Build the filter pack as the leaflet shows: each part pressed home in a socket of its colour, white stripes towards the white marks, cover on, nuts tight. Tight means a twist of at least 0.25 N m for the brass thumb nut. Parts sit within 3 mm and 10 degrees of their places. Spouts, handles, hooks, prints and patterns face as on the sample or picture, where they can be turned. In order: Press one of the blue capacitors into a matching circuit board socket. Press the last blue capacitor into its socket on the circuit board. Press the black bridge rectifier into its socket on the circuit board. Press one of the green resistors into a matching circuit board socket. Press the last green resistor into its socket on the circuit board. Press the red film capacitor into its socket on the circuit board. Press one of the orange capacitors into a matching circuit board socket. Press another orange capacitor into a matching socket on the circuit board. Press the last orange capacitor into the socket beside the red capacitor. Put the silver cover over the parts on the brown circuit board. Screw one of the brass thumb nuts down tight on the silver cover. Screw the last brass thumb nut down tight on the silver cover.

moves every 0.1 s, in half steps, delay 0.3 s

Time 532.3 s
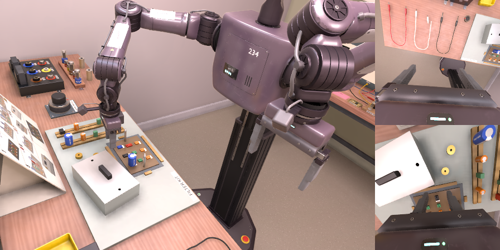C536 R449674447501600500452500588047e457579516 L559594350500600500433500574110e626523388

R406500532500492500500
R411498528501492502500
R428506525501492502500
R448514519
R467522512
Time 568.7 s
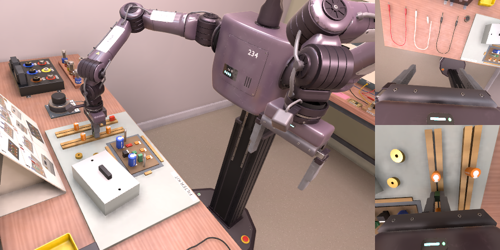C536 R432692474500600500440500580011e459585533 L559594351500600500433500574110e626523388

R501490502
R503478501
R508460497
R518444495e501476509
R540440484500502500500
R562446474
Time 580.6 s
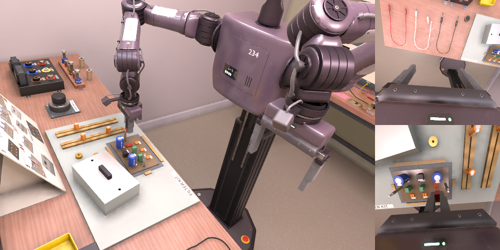C536 R468678465501600501441500581011e459581533 L559594350500600500433500574110e626523388

R501522502
R501510502
hold
hold
hold
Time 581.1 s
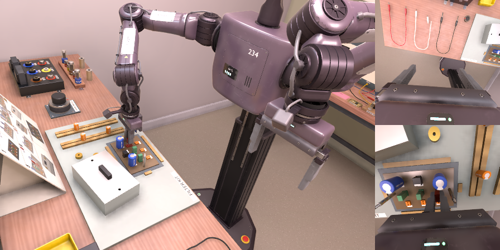C536 R468688465500600500442500581011e459585531 L559594350500600500433500574110e626523388

hold
hold
R499500503
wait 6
R501502502
R501508502500502500500
R501510502e497498492
R501510502
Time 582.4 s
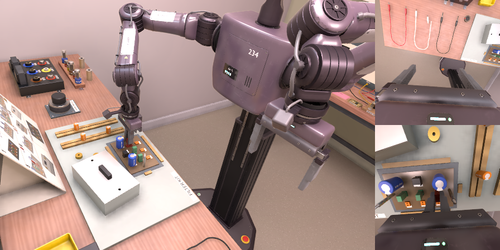C536 R468688465500600500441500581011e459585531 L559594350500600500433500574110e626523388

R502510503
R502512503
R502516503
R502516503
R503518505
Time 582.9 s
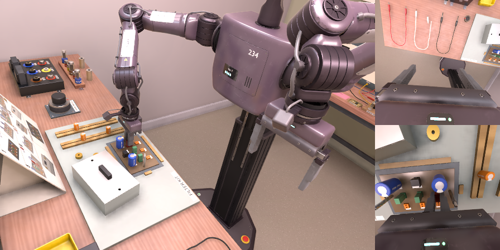C536 R468690465500600500442500582011e459586530 L559594350500600500433500574110e626523388

R502522506
hold
hold
R502512503
R501506502500500500510
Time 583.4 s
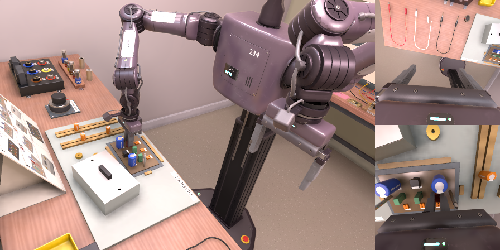C536 R468691465500600500442500582011e459586529 L560594350500600500433500574110e625523388

R501504502
hold
hold
hold
hold
hold
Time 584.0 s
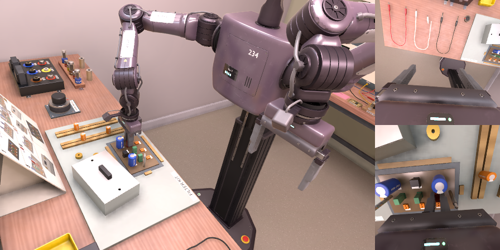C536 R468691465501600500442500581021e459586529 L559594350500600500433500574110e626524388

hold
R501488502
R501478502
R502460499
R500442500
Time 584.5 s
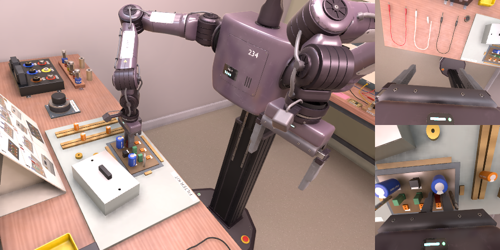C536 R468691466501600500442500581021e459586530 L559594350500600500433500574110e626523388

R497430502
R487426501500500500514e503468512
R464442504
R441464505
R419484504500502500500
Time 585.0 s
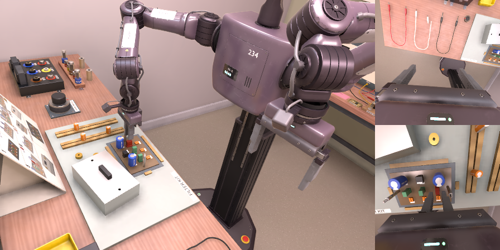C536 R467677466500600500442500581021e460580534 L559594350500600500433500574110e626523388

R403496505
R399500505
R399502505
R406510506e493496467
R418520505
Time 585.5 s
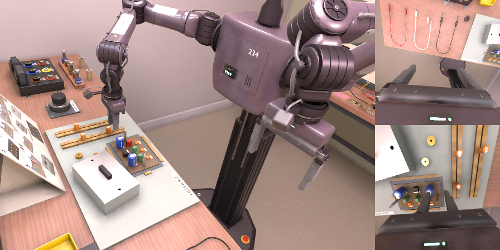C536 R446670466501600500443501582035e460578534 L559594350500600500433500574110e626523388

R437534502
R457548504
R478544502
R493534500
R500520500
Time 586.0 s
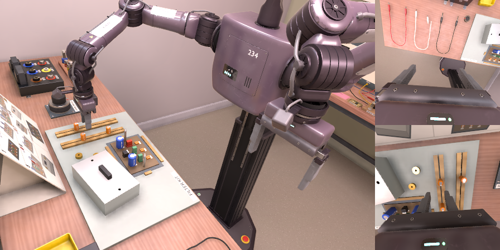C536 R424677467501600500443501582035e458580526 L559594350500600500433500574110e626524388

R504510502
hold
R501500502
R500498500500502500500
hold
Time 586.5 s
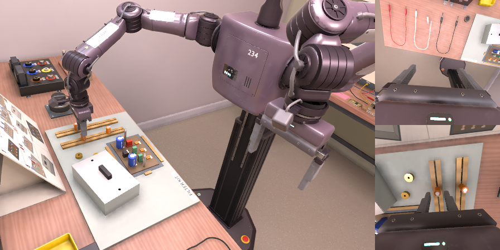C536 R422684467501600500443500582035e458583524 L559594351500600500433500574110e626524388

R503498501
hold
hold
R503504501
R503512501
R504522502500498500500
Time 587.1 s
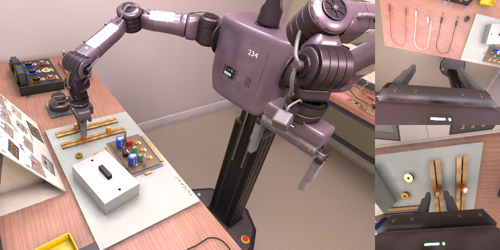C536 R422684467501600500443500582035e458583524 L559594350500600500433500574110e626524388

R504530502
R503526501
R503520501
R503512501
R501504502
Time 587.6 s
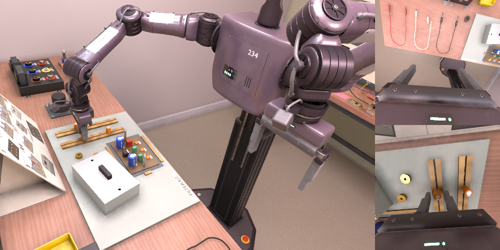C536 R422690467501600500443500582035e458586522 L559594350500600500433500574110e626524388

R501500502
hold
R503500501500500500465
hold
hold
hold
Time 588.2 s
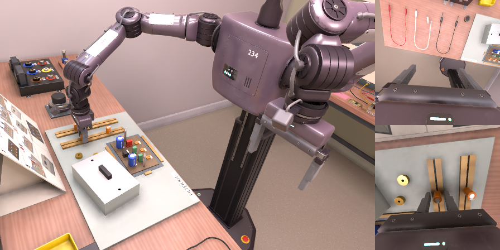C536 R422692467501600500443500582035e458587521 L559594351500600500433500574110e626524388

hold
hold
hold
hold
hold
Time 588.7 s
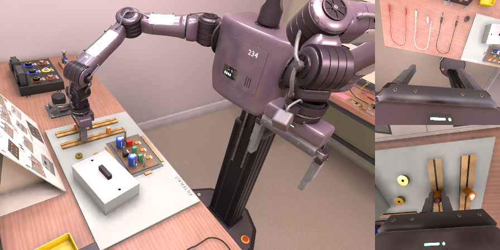C536 R422692467501600500443500582018e458587521 L559594350500600500433500574110e626524388

hold
R501488502
R503476501
R510460501e498480504
R519446497e499474510
R542442492e499472517
R565448487
R581460481500498500500
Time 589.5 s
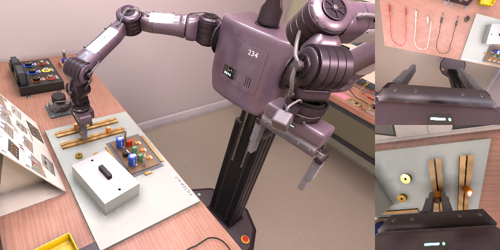C536 R424684466501600500443500582018e458583524 L559594351500600500433500574110e626523388

R589474479
R596484479500500500500
R600490478
R604496476
R604500476e497498469
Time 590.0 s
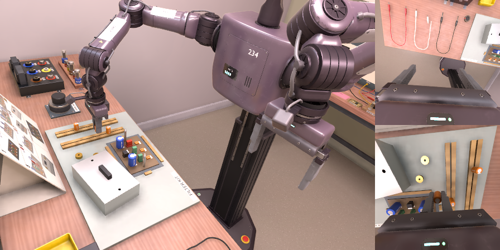C536 R445675461500600500442500582018e459579529 L559594350500600500433500574110e626523388

R601500476
R599500477
R596510479
R585520481
R565534487
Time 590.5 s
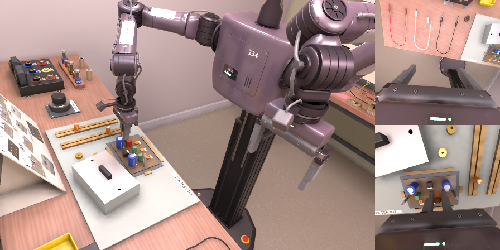C536 R470674455500600500442500582018e458580522 L559594350500600500433500574110e626524388

R544546491
R524546497
R510536501
R502522503e502506492
R501510502
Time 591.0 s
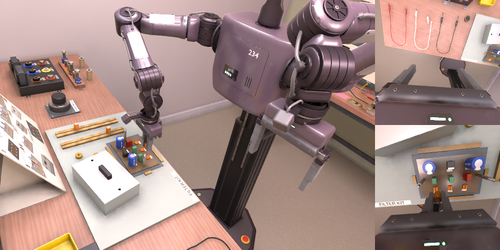C536 R489683451500600500442500582018e458587511 L560594350500600500433500574110e626524388

hold
hold
hold
hold
hold
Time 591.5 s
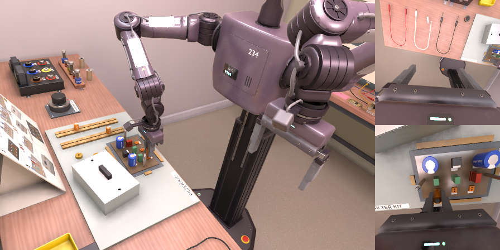C536 R489688451500600500442500582018e458588510 L560594350500600500433500574110e626523388

hold
R499504503
R499510503
R499512503
R501512502
R500512504
R500512504
R500514504
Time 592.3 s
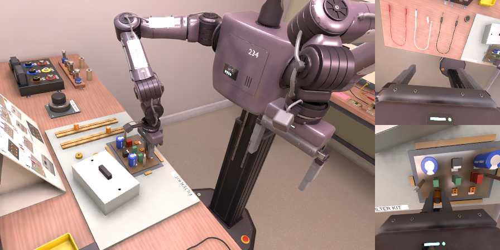C536 R489690451500600500442500582018e458589510 L559594350500600500433500574110e626523388

R502516506
R502520506
R502524506
hold
hold
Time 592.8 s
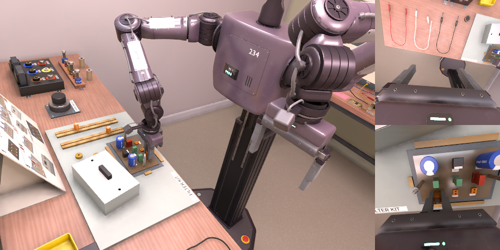C536 R489691451500600500442500582018e458590510 L560594351500600500433500574110e626523388

R500514504
R499506503500500500510
hold
hold
hold
